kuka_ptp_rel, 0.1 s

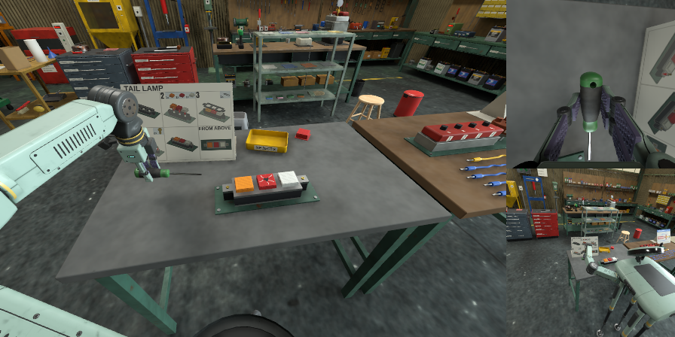R joints -77 110 86 94 78 82 -108, 741 262 90, 22 8 -97, 98 -2 22, 32. Torso joints 616. Base. Head -7 40. Camera 240 -10 496, 76 -9 -64, -11 -99 0

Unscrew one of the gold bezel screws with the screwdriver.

PTP_REL {A1 -2.78, A2 -0.01, A3 -2.69, A4 5.11, A5 2.33, A6 -2.86, A7 2.01}
GRIP(26.8)
